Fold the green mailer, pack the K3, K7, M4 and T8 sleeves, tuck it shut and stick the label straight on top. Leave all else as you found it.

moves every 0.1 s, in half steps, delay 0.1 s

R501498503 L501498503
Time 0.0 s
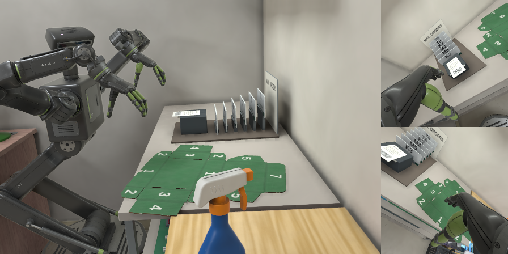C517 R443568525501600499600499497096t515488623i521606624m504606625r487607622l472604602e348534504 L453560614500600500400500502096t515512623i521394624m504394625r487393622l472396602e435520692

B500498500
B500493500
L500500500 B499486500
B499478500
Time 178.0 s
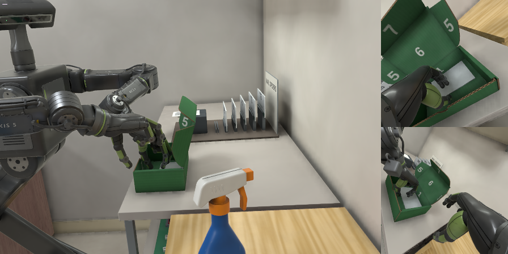C517 R466573447530592525572461557076t515501624i524592625m507592626r490540566l479539560e366533391 L467604498508600500400508504024t515473625i524434625m506434626r490460566l479461560e455547574

L491428511499500497500
L493428512500500493500
L494438515500500484500e498460503
L494450518500500477500e496458502
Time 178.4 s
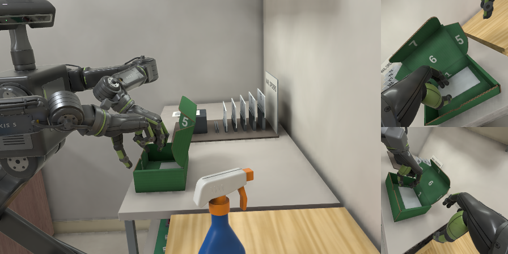C517 R466573447530592525572461557076t515501624i524592625m507592626r490540566l479539560e366533391 L466589500511599499401511504024t515473625i524434625m506434626r490460566l479461560e455541576

L499470513498500483500e498478503
Le498494499
hold
hold
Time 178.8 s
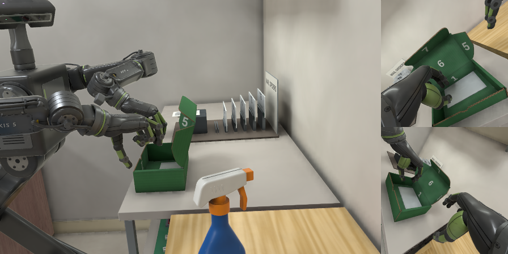C517 R466573447530592525572461557076t515501624i524592625m507592626r490540566l479539560e367533391 L466584502521598499402521504024t515473625i524434625m506434626r490460566l479461560e454535577

hold
hold
L498498503
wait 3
L506488545t500496499i500501499m500502499
L512478588501500503500t501492498i500503499m500504499r500500499l500500499
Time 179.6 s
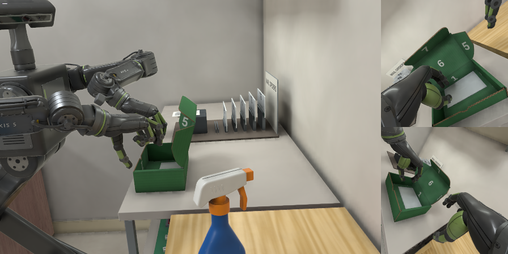C517 R466573446530592525572461557076t515501624i524592625m507592626r490540566l479539560e367533391 L466584503520598499402520504024t515473625i524434625m506434626r490460566l479461560e454535577

L514472607t500497500i500501500m500501500r499500500l500500499
L513472605501500503500t500495499i500502500m500502499r500499499e478486610
L513472602501500503500t501491497i499505499m500504498r500500497l500500497e468486611
L516472600501500503500t500501500i500499500m500501500r500500501l500500501e459494610
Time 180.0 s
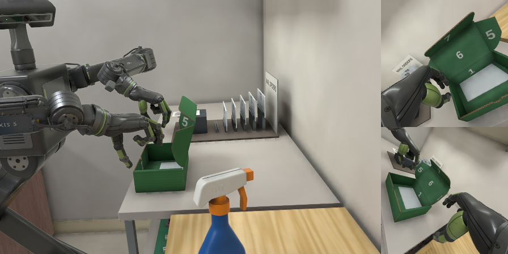C517 R466573447530592525572461557076t515501624i524592625m507592626r490540566l479539560e367533391 L469578525518598499402519504014t515466623i524437625m506437624r490460565l479461559e451533599

L527476597t500498500i500501500m500501500r500500501l501500500e452500604
L538478594t499505502i500498501m500498501r500500502l500500502e446502598
L554482587499500497500t500497500i500502500m500501500r500500499l500500499
L566486578500500496500t500501500i500499500m500499500r500500501l500500501
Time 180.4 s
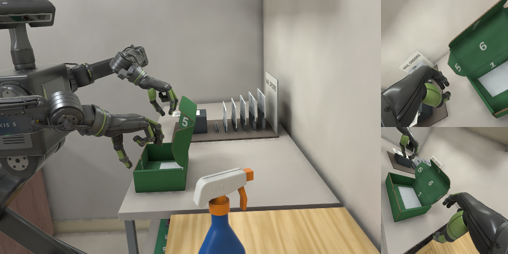C517 R466573447530592525572461557076t515501624i524592625m507592626r490540566l479539560e366533390 L476574546518598499402518504013t515465624i523437625m506438624r490460566l479461559e440533622

L577490567500500493500t500495499i500502500m500503500r500500499l500500499
L582490561501500491500t500504501i500500501m500500501r500500501l500500501
L585492561501500491500
L585492561499498490500e481508521
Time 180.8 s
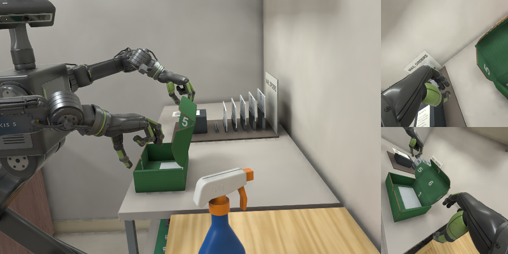C517 R466573447530592525572461557076t515501624i524592625m507592626r490540566l479539560e366533390 L492572560522597499403522505011t515465624i523438626m506439625r490460565l478461559e432537634

L583492560498498492500e484502516
L583490560499500490500
L583492560499500490500
L583490560499498490500
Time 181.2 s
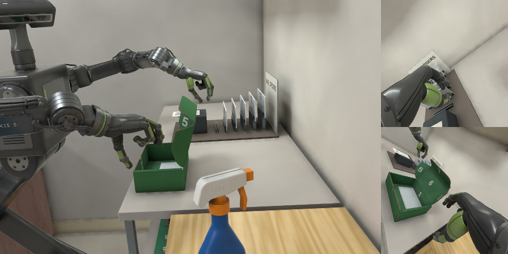C517 R466573447530592525572461557076t515501624i524592625m507592626r490540566l479539560e366533390 L509571572527596499404527504014t515468624i523438626m506439625r490460566l478461560e428538637

L581496560501498491500
L575502562500500493500
L566510566499500495500
L557518570e500506500
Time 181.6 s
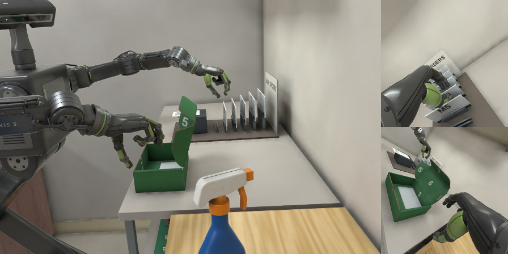C517 R466573447530592524572461557076t515501624i524592625m507592626r490540566l479539560e366533391 L528571587533594499406533504014t515468624i523438626m506438625r490460566l478461560e429541637

L548524572499500497500
L542524568
L527530546
L514530520
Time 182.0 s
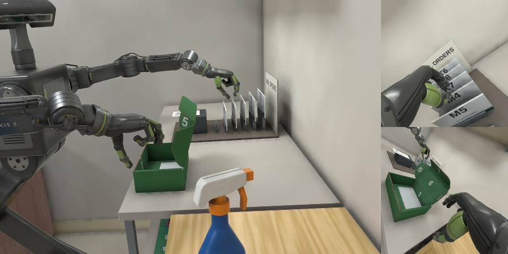C517 R466573447530592524572461557076t515501624i524592625m507592626r490540566l479539560e366533391 L538576602534594499406534503014t515468624i523438626m506438625r490460566l478461560e430543636

L504520505
hold
hold
hold
hold
